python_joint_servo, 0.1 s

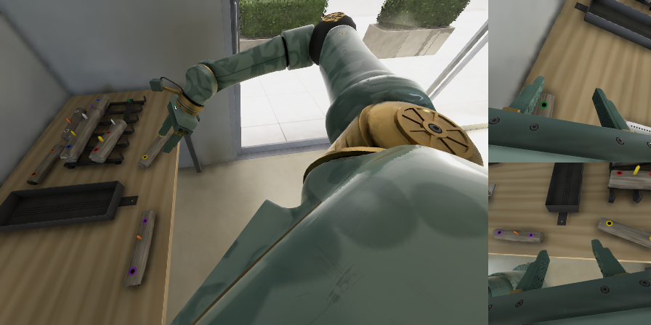R joints 106 64 -114 107 -77 38 -43, 521 -217 193, 35 61 -71, 87 -49 1, 66. L joints 58 77 -56 81 -86 60 -60, 549 479 178, 55 -38 -74, -57 -82 0, 76. Torso joints 332. Base. Head -53 52. Camera 113 -60 561, 37 -49 -79, -80 -61 0
right.servo_j([1.843, 1.112, -1.984, 1.869, -1.351, 0.660, -0.752])
right.gripper.move(0.066)
left.servo_j([1.006, 1.340, -0.970, 1.415, -1.500, 1.041, -1.046])
left.gripper.move(0.076)
torso.move(0.332)
base.move(0.000, 0.000, 0.000)
head.move(-0.921, 0.907)

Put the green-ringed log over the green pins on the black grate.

right.servo_j([1.842, 1.113, -1.983, 1.868, -1.349, 0.661, -0.755])
left.servo_j([1.007, 1.340, -0.970, 1.417, -1.502, 1.041, -1.043])
base.move(-0.028, 0.024, 0.001)
